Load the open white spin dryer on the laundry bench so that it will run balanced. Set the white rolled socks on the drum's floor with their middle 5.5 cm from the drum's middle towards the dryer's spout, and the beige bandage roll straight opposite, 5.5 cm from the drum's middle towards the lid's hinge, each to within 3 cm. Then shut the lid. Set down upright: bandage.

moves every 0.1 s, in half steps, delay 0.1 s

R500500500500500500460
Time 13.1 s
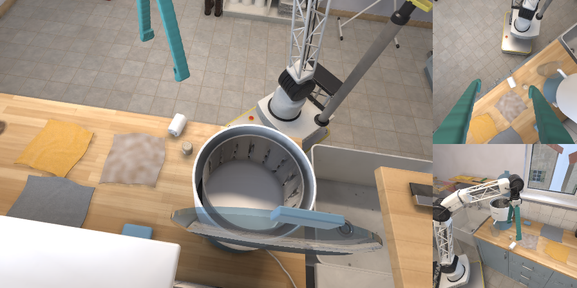C561 R468643406500600500560500420190e579574459

R502518496500494500460
R503544488500484500460
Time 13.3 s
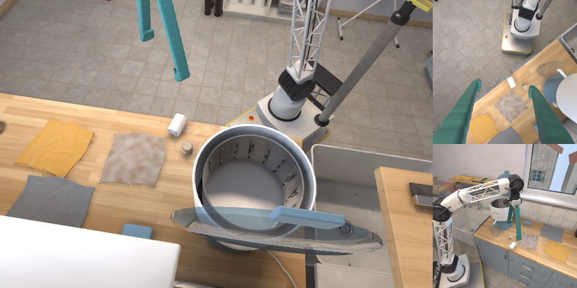C561 R468644406500600500561500421190e579574459

R506570481500474500500
R507588477500468500460
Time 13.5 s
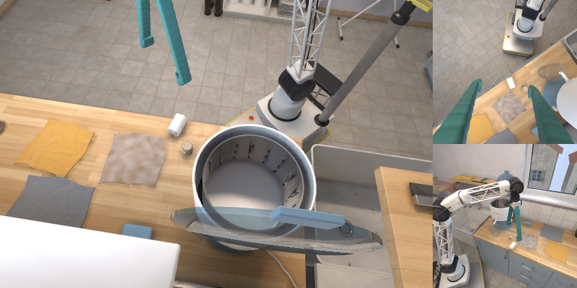C561 R468650404500600500567500425182e580574459

R508592475499464502460
R507588477497462501460
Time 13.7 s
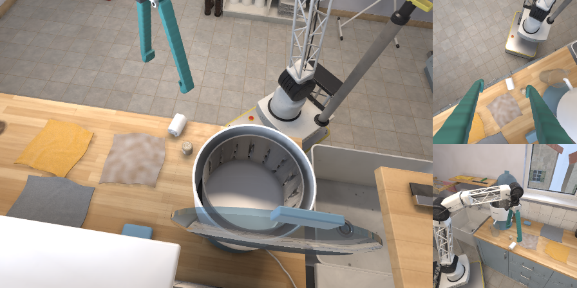C561 R469657402501600501573500432169e581574459

R508580480497462501460
R506576481497462501460
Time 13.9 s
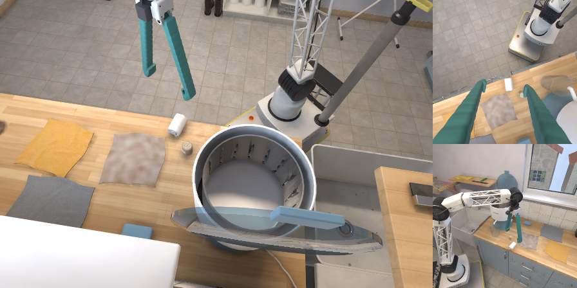C561 R470669399501600501584500446147e582574458

R506580479499470502468
R505594476499482502500
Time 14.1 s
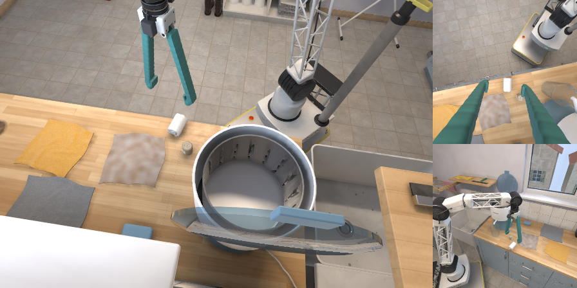C561 R470677397501600501591500458129e583574458

R506600474497490501500
R506596479497494501500
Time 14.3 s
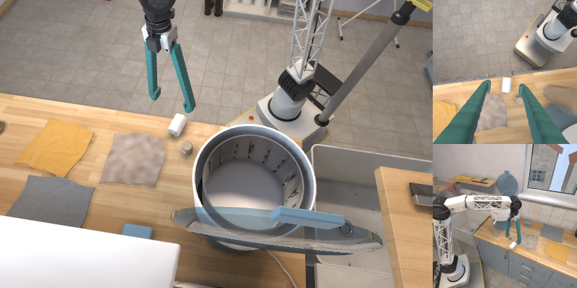C561 R471688394501600501593500463111e582574457

R507578483
R505556487
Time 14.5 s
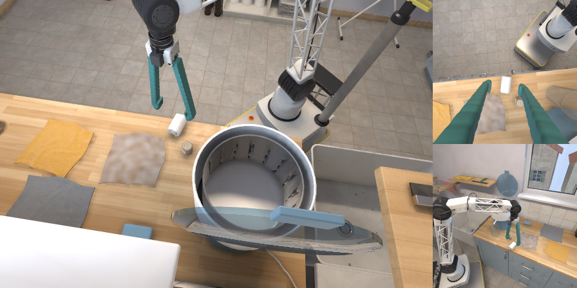C561 R472698392501600501594500465110e581574456

R502532494
R501512498
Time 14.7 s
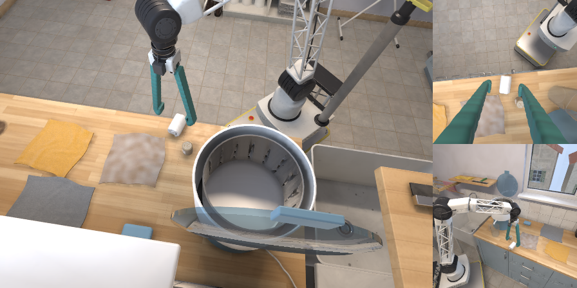C561 R472703391500600501594500465110e581575455

hold
hold
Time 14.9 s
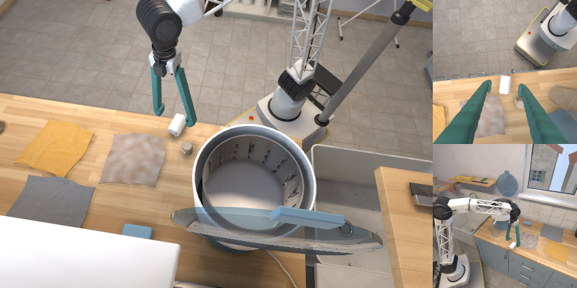C561 R472704391500600500594500465110e581575455

R500504500
R500526500
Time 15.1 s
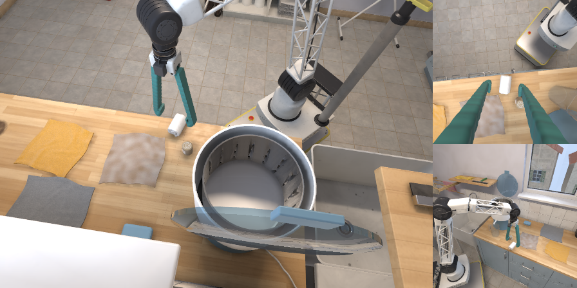C561 R472704391500600500594500465110e581574455

R500550500
R500562500
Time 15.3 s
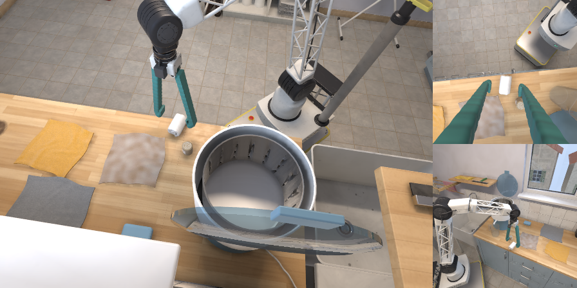C561 R472708391500600500594500465110e580575455

R502560501500500500484
R500550500
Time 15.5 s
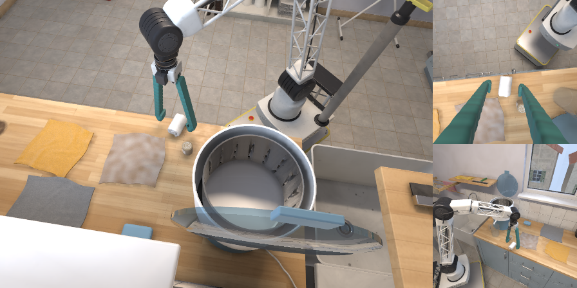C561 R472713391500600500594500465110e579575454

R500538500
R502522501
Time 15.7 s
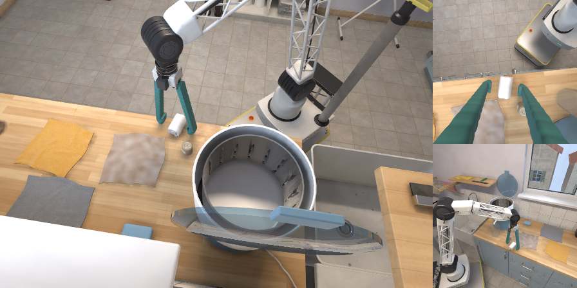C561 R472720391500600500594500465106e578576453

hold
hold
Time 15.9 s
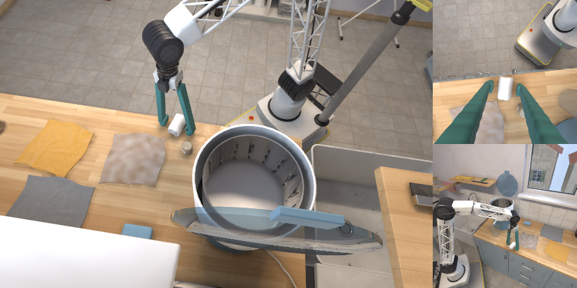C561 R472722391500600500594500465094e577576453

R500498500500500500460
R500500500500500500460
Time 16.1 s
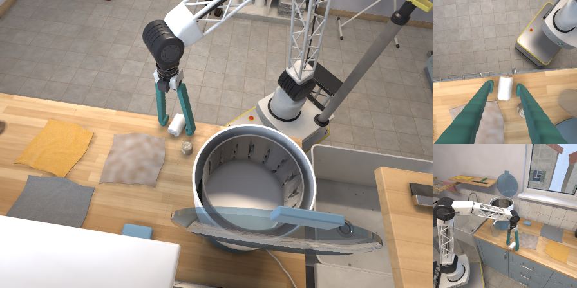C561 R472722391500600500594500465094e577576453

R500500500500500500460
R500500500500500500463
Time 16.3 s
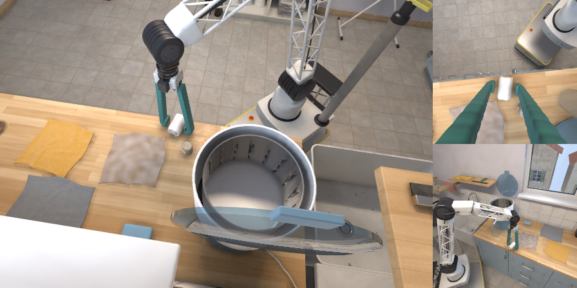C561 R472722391500600500594500465077e577576453

hold
hold
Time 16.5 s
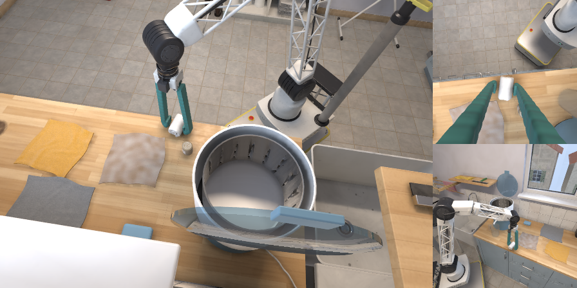C561 R472722391500600500594500465067e577576453

hold
hold
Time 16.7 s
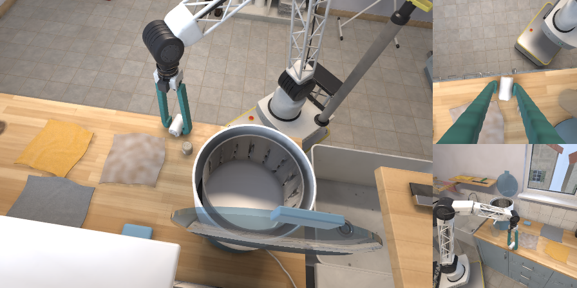C561 R472722391500600500594500465062e577576453

R500496500
R500476500
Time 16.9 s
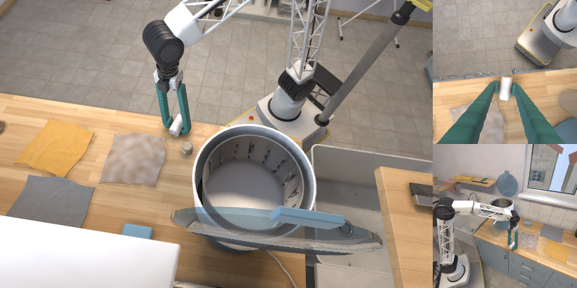C561 R472722391500600500594500465052e577576453

R500452500
R500436500
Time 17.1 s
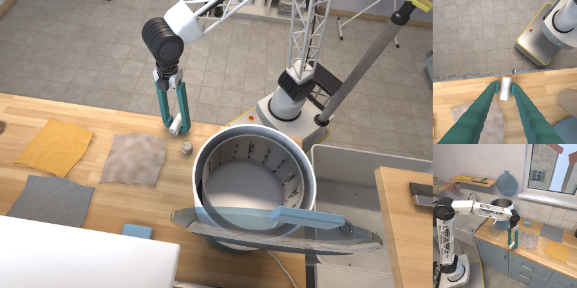C561 R472718391500600500594500465048e578576453

R500432500
R500442500
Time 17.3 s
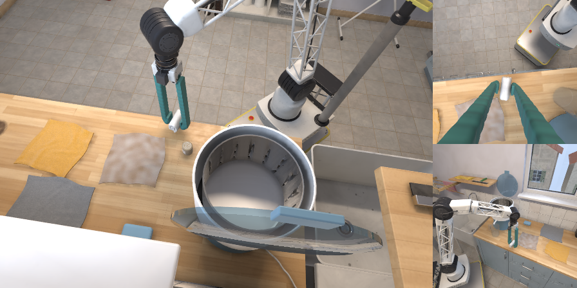C561 R472711391500600500594500465047e579575454

R500460500
R500482500
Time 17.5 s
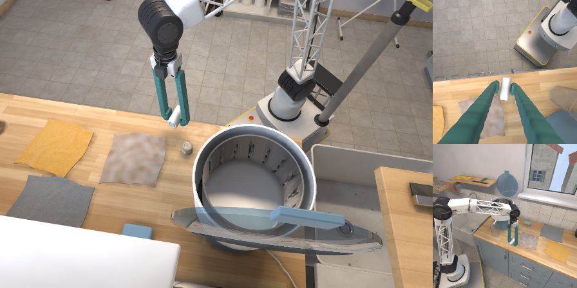C561 R472706391500600500594500465047e581574455

hold
hold
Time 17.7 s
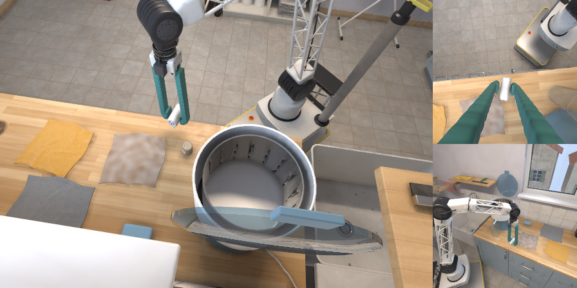C561 R472704391500600500594500465047e581574455

R500472500
R501440498
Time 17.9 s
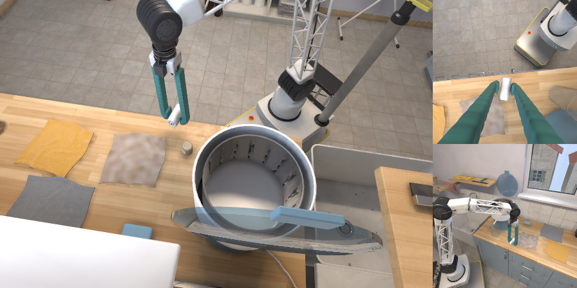C561 R472704391500600500594500465047e581574455

R505412493500498500500
R510402487
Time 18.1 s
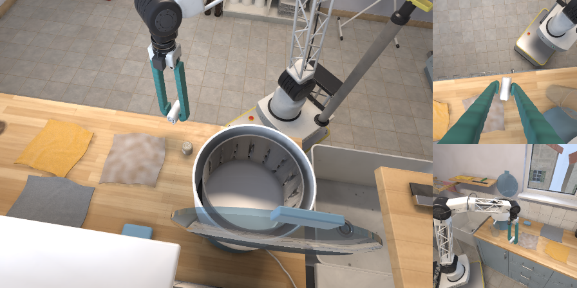C561 R473696390500600500594500465047e582574456

R518396477500496500500
R525398465500496500500
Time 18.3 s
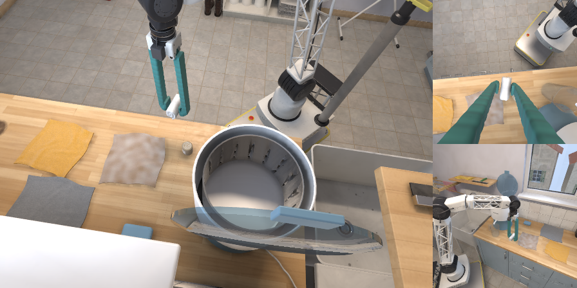C561 R474685389500600500594500466047e583574456

R531402454500494500500
R534408447498492499500
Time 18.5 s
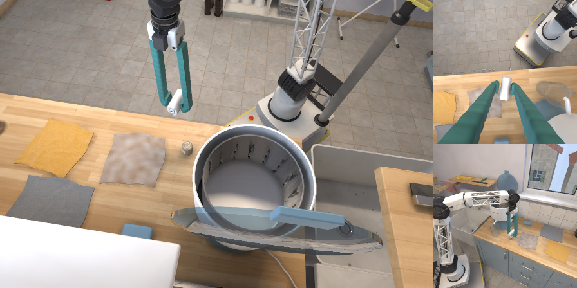C561 R477674385499600500595501467047e585573455

R541414441498492499500
R542416439499494497500
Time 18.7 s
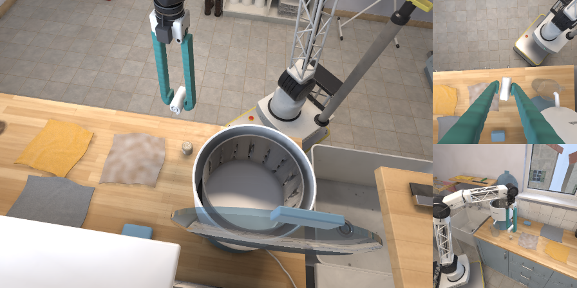C561 R481664379498600500596502470047e586573454

R543418437499494497500
R543420437499492497500
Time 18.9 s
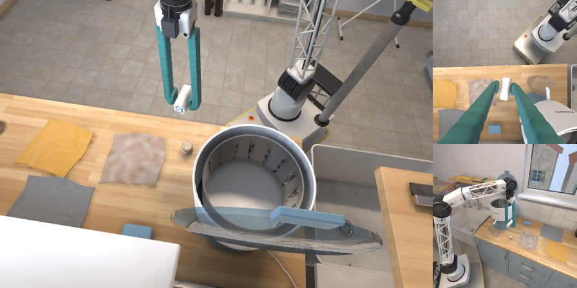C561 R485655372498600500596502472047e586574452

R545418436498492499500
R543420436498494499500
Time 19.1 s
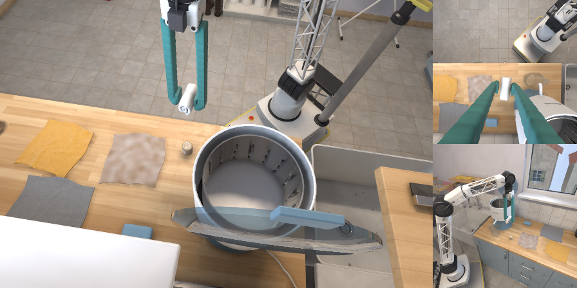C561 R490646366497600500597502475047e586574449

R547424433497494497500
R549434427497492497500
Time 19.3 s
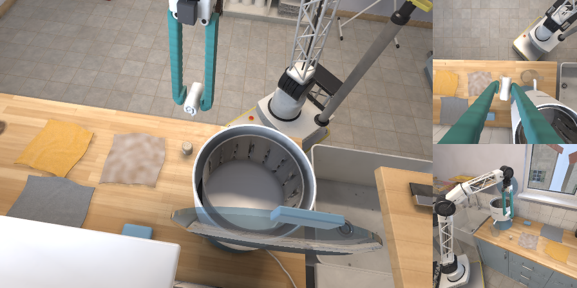C561 R495637359497600499597503477047e586575445

R554446420497492497500
R558454416496494498500
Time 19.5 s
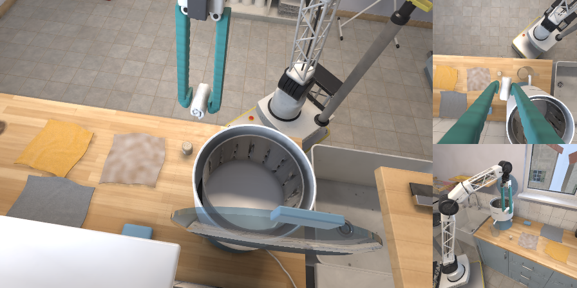C561 R499632353497600499598503479047e584577440

R560468412496496498500
R561480408496496498500
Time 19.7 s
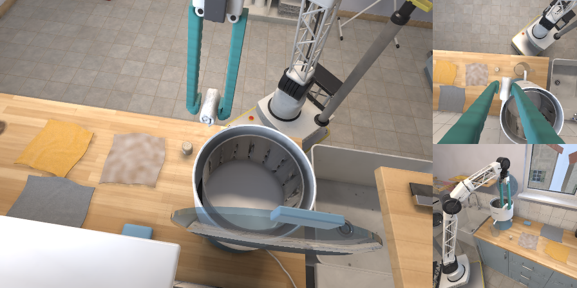C561 R506626342496600498598503482047e584578434

R564492407496496498500
R564502407494496498500
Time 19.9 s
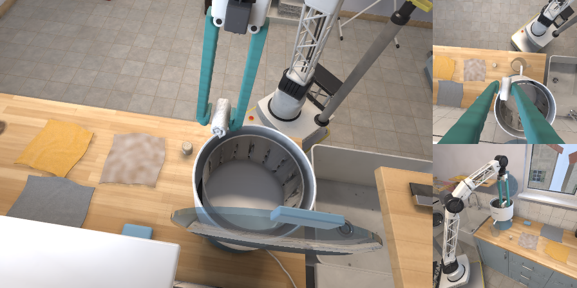C561 R513624332496600497599504483047e584580428

R565514410494496498500
R564530418494496498500
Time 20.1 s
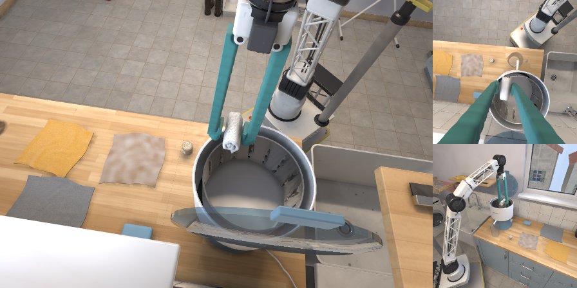C561 R520625323495600496599504485047e585581423

R558558437497496497500
R548582466500498496500
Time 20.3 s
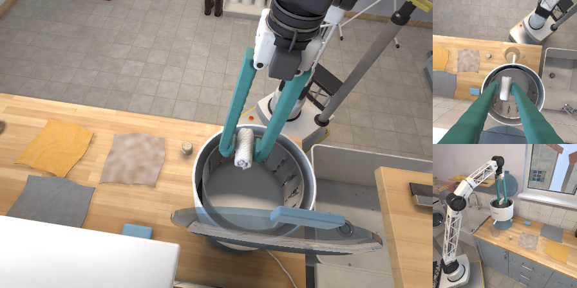C561 R527629314495600496599504486047e587582419

R533598492500500494500
R521604511500500494500
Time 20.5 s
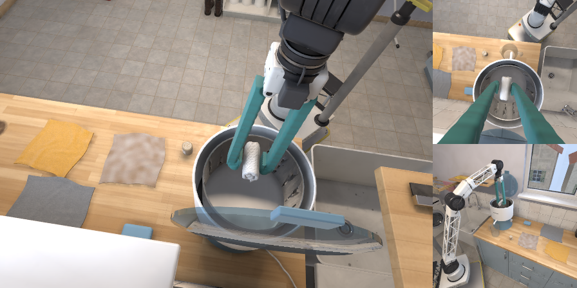C561 R532639311496600497599503486047e590581419

R513604522502500496500
R512598524502500496500
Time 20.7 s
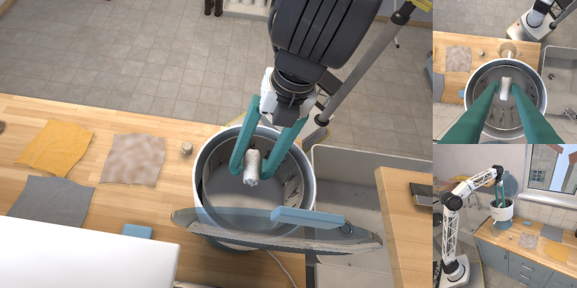C561 R533650313498600498599501486047e593580423

R510580519502500496500
R506562513501500498500
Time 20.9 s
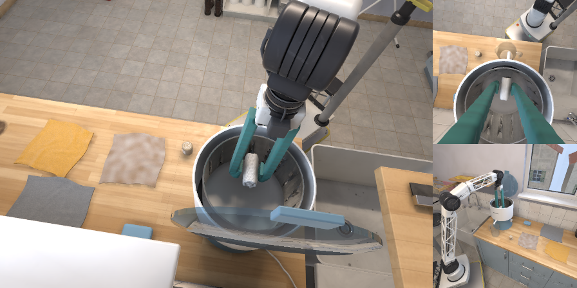C561 R534658315499600499599501486047e594578427

R503550508
R502544505
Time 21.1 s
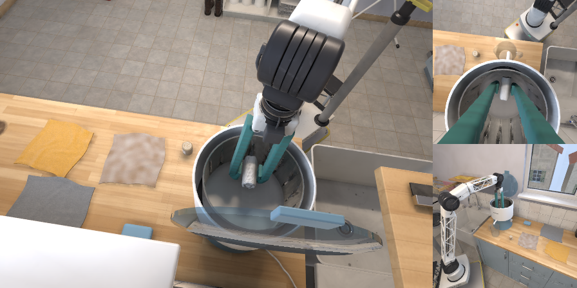C561 R535667316500600500599500486047e595578428

R501540503
R500534500
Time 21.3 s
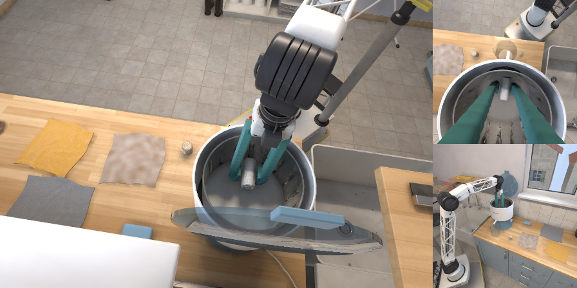C561 R535671317500600500599500486047e596577429

R500520500
hold
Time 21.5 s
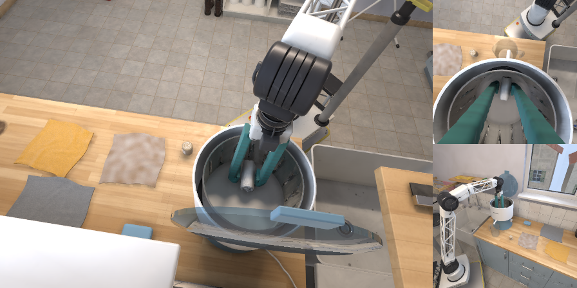C561 R535675317500600500599500486047e596577430

hold
R500500500500500500537
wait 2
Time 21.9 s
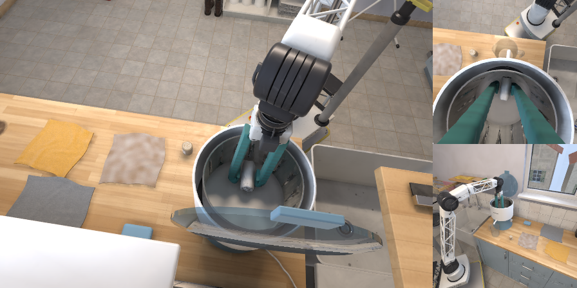C561 R535675317500600500599500486047e596577430

hold
hold
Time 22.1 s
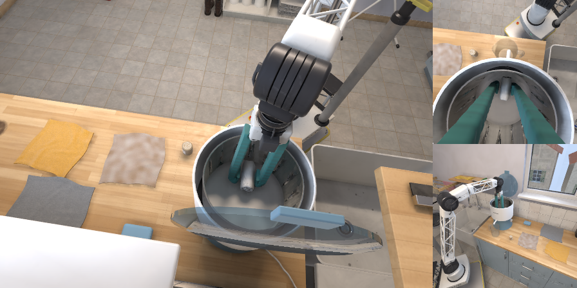C561 R535675317500600500599500486047e596577430

hold
hold
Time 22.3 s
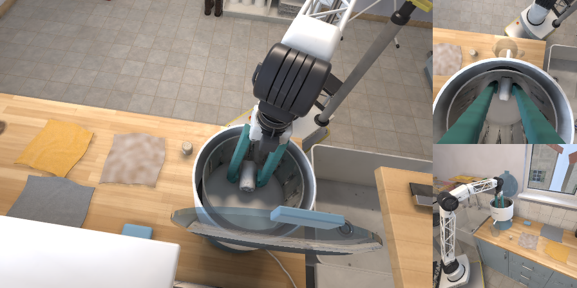C561 R535675317500600500599500486060e596577430

hold
hold
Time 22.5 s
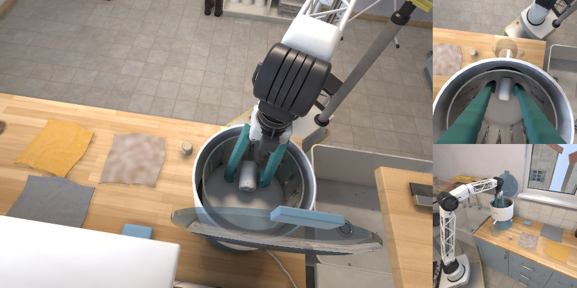C561 R535675317500600500599500486078e596577430

hold
R500484500
